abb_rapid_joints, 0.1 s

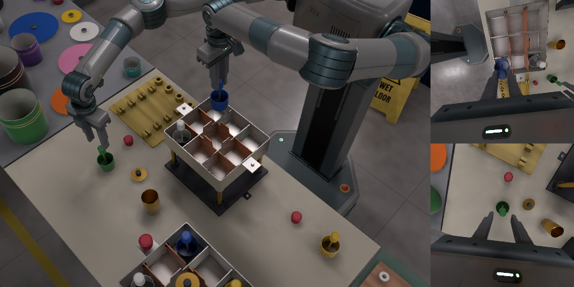R joints 88 32 -96 52 -87 83 4, 784 -360 953, 1 0 -100, -26 97 0, 50. L joints 118 -3 -100 99 -63 76 7, 443 -149 1135, -1 1 -100, 100 -1 -1, 23. Torso joints 757. Base. Camera 1089 480 2111, -40 -40 -82, -71 70 1
T_ROB_R: MoveAbsJ [87.9,31.9,-96.1,51.5,-87.1,82.7,4.4], vmax, fine, tool0;
T_ROB_R: g_MoveTo 50.0;
T_ROB_L: MoveAbsJ [117.8,-3.4,-99.6,99.5,-63.5,76.2,6.6], vmax, fine, tool0;
T_ROB_L: g_MoveTo 23.1;
Set_torso [756.5];
Set_base [0.0,0.0,0.0];

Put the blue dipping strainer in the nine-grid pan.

T_ROB_R: MoveAbsJ [87.8,31.9,-96.1,51.6,-87.1,82.6,4.5], vmax, fine, tool0;
T_ROB_L: MoveAbsJ [117.0,-5.3,-100.1,97.6,-64.4,75.5,6.4], vmax, fine, tool0;
T_ROB_L: g_MoveTo 12.8;
Set_torso [757.6];
